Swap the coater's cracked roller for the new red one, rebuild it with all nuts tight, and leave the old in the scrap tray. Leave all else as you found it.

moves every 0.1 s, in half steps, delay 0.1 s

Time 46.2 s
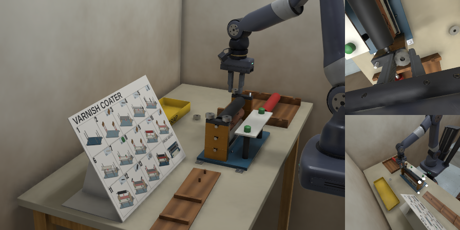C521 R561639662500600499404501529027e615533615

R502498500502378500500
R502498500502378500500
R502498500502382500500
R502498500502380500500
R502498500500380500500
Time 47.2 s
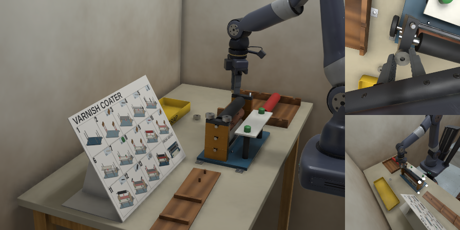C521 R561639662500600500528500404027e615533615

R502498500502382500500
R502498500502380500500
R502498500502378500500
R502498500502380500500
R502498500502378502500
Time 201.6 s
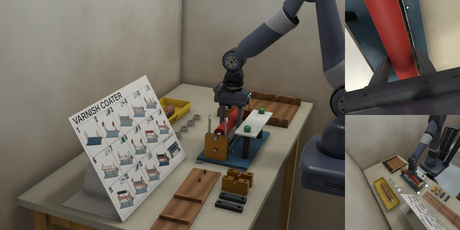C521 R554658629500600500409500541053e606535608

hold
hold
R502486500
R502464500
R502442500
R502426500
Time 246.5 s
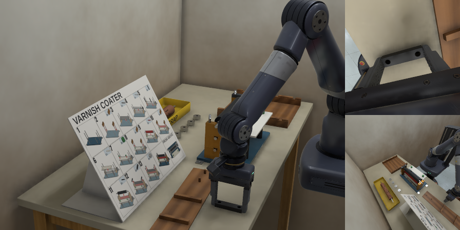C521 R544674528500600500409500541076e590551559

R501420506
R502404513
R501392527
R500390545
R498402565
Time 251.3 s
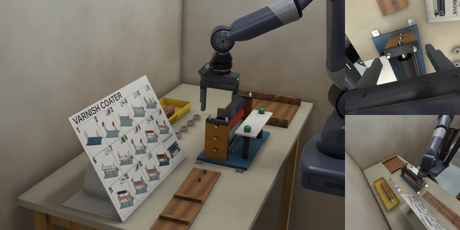C521 R539633599500600500408500538082e613531595

R440490593502454500500
R432498605502446500500
R429500609502440500500
R431514607502438500500
R437534600502438500500
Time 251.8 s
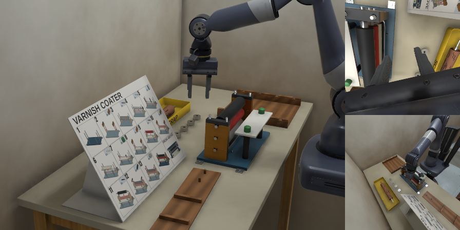C521 R523630623500600500400500495046e599538604

R446566583500438500500
R458594563500440502500
R472612542502442502500
R486612522502448502500
R494594509502458500500
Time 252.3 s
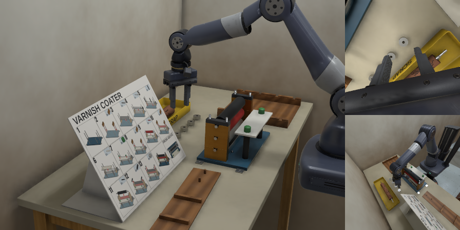C521 R510649643500600499418500442046e581553616

R499562504502472502500
R502528498502486502500
R504510499
R502498500500500500500
hold
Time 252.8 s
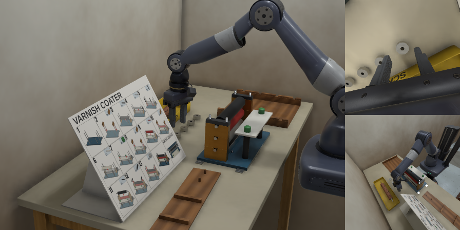C521 R509664644500600500434500425046e575559618

R500498500
R502502498
R502520498
R502542500
R502552500
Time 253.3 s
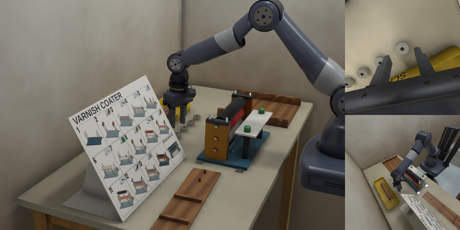C521 R509666644500600500434500425046e575560619

R502548500
R502528500
R502508500
hold
hold
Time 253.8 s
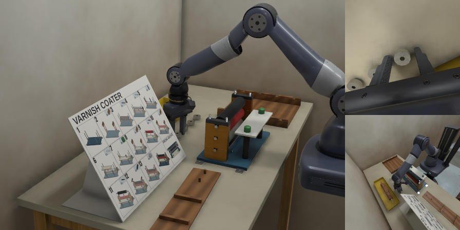C521 R509676644500600500433500425046e571564620

R502498500500500500460
R502498500500500500460
R502498500500500500460
R502500498500500500464
hold
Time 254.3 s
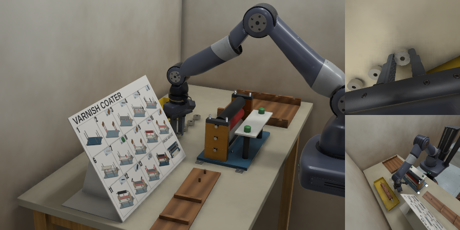C521 R509676644500600500433500425027e571564620

hold
hold
R502500500
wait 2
R502474500
R502450500500494500500
R502428498500466502500
R503420496500432500500
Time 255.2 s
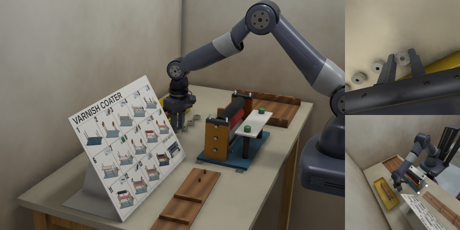C521 R509667644500600500442500419027e575560619

R505410495502408500500
R508406491502396500500
R513402484500388500500
R516406479500388500500
R520410467502388500500
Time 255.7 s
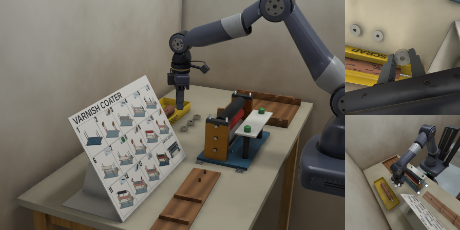C521 R511645642500600500523500403027e582551615

R527418456502388500500
R535438443500390500500
R541454434500388500500
R545474425502388500500
R548488419502390500500
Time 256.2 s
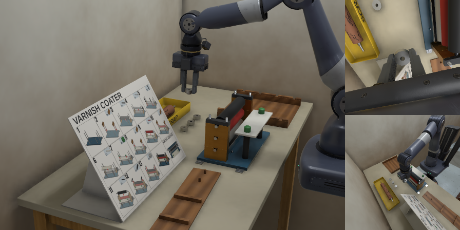C521 R519628627499600500595501470027e595540607

R550496416500388500500
R550500418500388498500
R545502425500388500500
R538506436500390500500
R527514454500400500500
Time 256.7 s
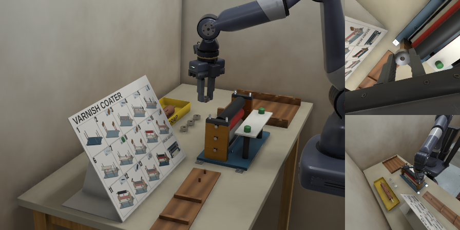C521 R531627606500600500573500568027e607533598

R517520473500418500500
R508524489500452500500
R504526499500484500500
R500516502
hold
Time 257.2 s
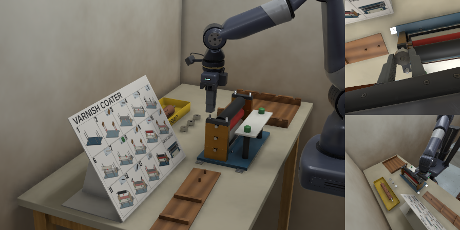C521 R534634600500600500532500595027e608533596

R502498500
hold
hold
hold
R502512502
R500522502
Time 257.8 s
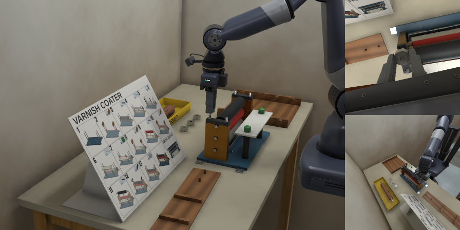C521 R534635600500600500532500595027e607533596

R500516502
R502504502
hold
hold
R500504500
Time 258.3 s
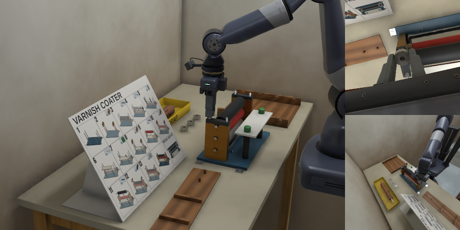C521 R534637600500600500532500595027e606534596

R500508500500508500500
R502506500500550500500
R502504500498594502500
R502504500498614500500
R502504500498618500500
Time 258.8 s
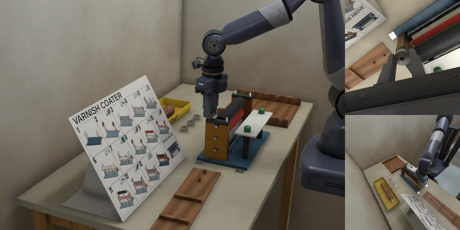C521 R534638600500600500571500571027e606534596

R502504500498620500500
R502504500498618500500
R502504500498618502500
R502504500498620502500
R502504500498620502500
